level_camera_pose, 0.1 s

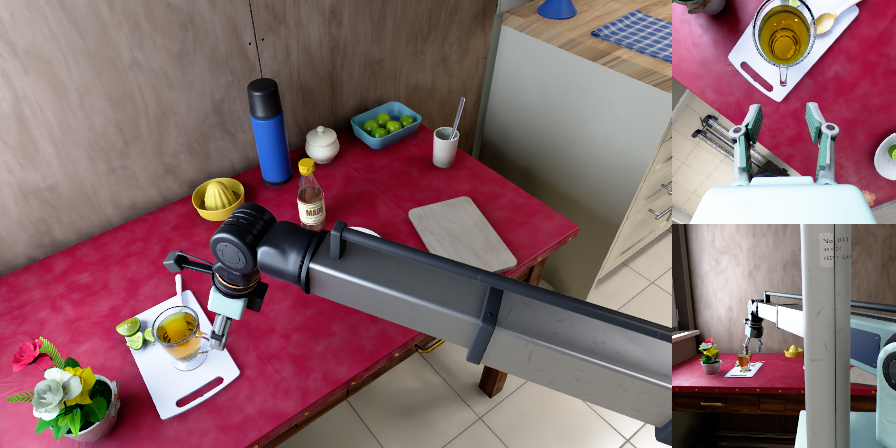R -216 683 480, -32 94 7, 21 0 98, 57. Camera 817, -4 69 72, 100 5 0
R446671370468594507521500598057

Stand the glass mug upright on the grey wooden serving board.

R444673370468594507522500598057
